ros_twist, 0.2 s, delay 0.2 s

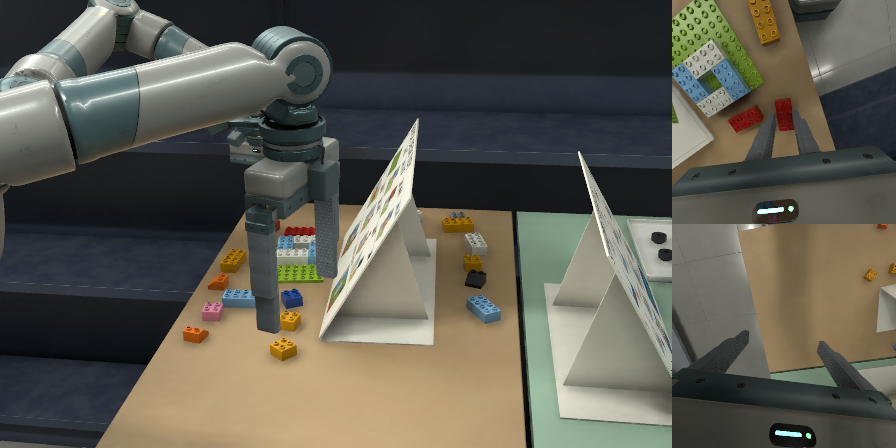R 713 -5 1131, 0 0 -100, 0 100 0, 128. L 239 708 864, 0 0 -100, -100 -5 0, 31. Base. Camera 1147 -775 1604, -41 82 -40, 90 44 -2

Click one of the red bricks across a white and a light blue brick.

right_twist: {linear: {x: 0.000, y: 0.000, z: 0.000}, angular: {x: 0.00, y: 0.00, z: 0.00}}
right_gripper: {position: 0.128}
left_twist: {linear: {x: 0.000, y: 0.001, z: -0.007}, angular: {x: 0.00, y: 0.00, z: 0.00}}
left_gripper: {position: 0.031}
cmd_vel: {linear: {x: 0.000, y: 0.000}, angular: {z: 0.00}}
